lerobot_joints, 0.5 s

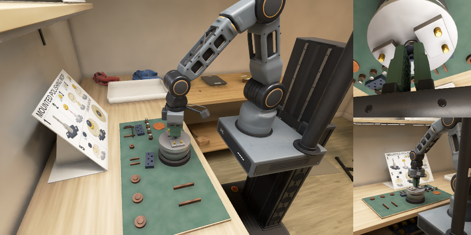R joints -7 13 123 0 44 -156, 424 46 126, 0 0 -100, 28 96 0, 9. Torso joints 532. Base. Camera 551 580 526, -20 -83 -52, -97 22 2
{"j1.pos": -7.2, "j2.pos": 13.4, "j3.pos": 122.7, "j4.pos": -0.3, "j5.pos": 44.0, "j6.pos": -156.3, "grip.pos": 9, "t1.pos": 532.1, "forward.pos": 0.0, "left.pos": 0.0, "turn_left.pos": 0.0}

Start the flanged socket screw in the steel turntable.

{"j1.pos": -6.5, "j2.pos": 14.4, "j3.pos": 122.1, "j4.pos": 0.6, "j5.pos": 44.1, "j6.pos": -157.5, "grip.pos": 6, "t1.pos": 532.1, "forward.pos": 0.1, "left.pos": 0.0, "turn_left.pos": 0.0}
